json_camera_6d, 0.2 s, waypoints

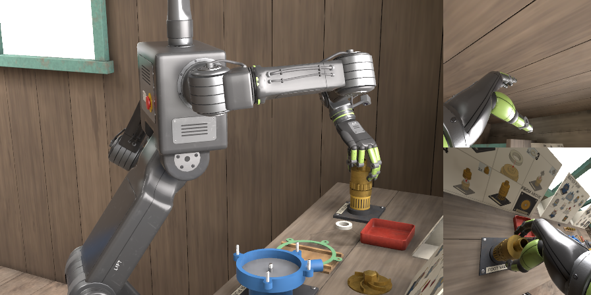R 373 64 1679, 2 96 28, 51 23 -83, 62, tips 15 8 125, 24 85 125, 6 85 126, -10 40 66, -21 39 59. L 35 -205 2130, 94 -3 -35, -35 1 -94, 96, tips 15 12 123, 21 -106 124, 4 -106 125, -13 -107 122, -28 -104 102. Base. Camera 641, -2 -96 -27
{"right": {"position": [0.373, 0.064, 1.679], "rotation": [0.859, -0.163, 0.486, 0.512, 0.232, -0.827], "gripper": 0.062, "thumb": [0.015, 0.008, 0.125], "index": [0.024, 0.085, 0.125], "middle": [0.006, 0.085, 0.126], "ring": [-0.010, 0.040, 0.066], "little": [-0.021, 0.039, 0.059]}, "left": {"position": [0.035, -0.205, 2.130], "rotation": [-0.033, -0.999, 0.000, -0.352, 0.011, -0.936], "gripper": 0.096, "thumb": [0.015, 0.012, 0.123], "index": [0.021, -0.106, 0.124], "middle": [0.004, -0.106, 0.125], "ring": [-0.013, -0.107, 0.122], "little": [-0.028, -0.104, 0.102]}, "base": [0.000, 0.000, 0.000]}

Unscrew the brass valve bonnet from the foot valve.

{"right": {"position": [0.373, 0.063, 1.681], "rotation": [0.852, -0.165, 0.497, 0.523, 0.229, -0.821], "gripper": 0.045, "thumb": [0.015, 0.018, 0.125], "index": [0.024, 0.077, 0.125], "middle": [0.006, 0.080, 0.126], "ring": [-0.010, 0.040, 0.065], "little": [-0.022, 0.040, 0.059]}, "left": {"position": [0.035, -0.205, 2.130], "rotation": [-0.033, -0.999, 0.000, -0.353, 0.012, -0.936], "gripper": 0.096, "thumb": [0.015, 0.012, 0.123], "index": [0.021, -0.106, 0.124], "middle": [0.004, -0.106, 0.125], "ring": [-0.013, -0.107, 0.122], "little": [-0.028, -0.104, 0.102]}, "base": [0.000, 0.000, 0.000]}
